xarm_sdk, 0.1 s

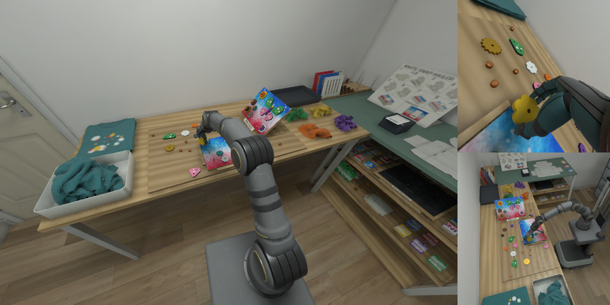R 646 120 80, 0 0 -100, 95 32 0, 50, tips 12 6 105, 18 69 105, 3 68 105. Base. Camera 18 139 622, 67 -17 -72, -25 -97 0
arm.set_servo_cartesian([646.4, 120.2, 80.1, -179.9, 0.0, 108.4])
arm.set_gripper_position(523)
arm.move_thumb(12.5, 6.4, 104.6)
arm.move_index(17.7, 68.7, 105.2)
arm.move_middle(3.1, 68.5, 105.1)
base.move(0.0, 0.0, 0.0)

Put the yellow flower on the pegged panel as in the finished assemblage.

arm.set_servo_cartesian([662.4, 87.7, 74.2, -180.0, 0.0, 109.2])
arm.set_gripper_position(367)
arm.move_thumb(13.6, 27.9, 102.4)
arm.move_index(17.1, 55.8, 103.5)
arm.move_middle(3.4, 62.5, 104.2)
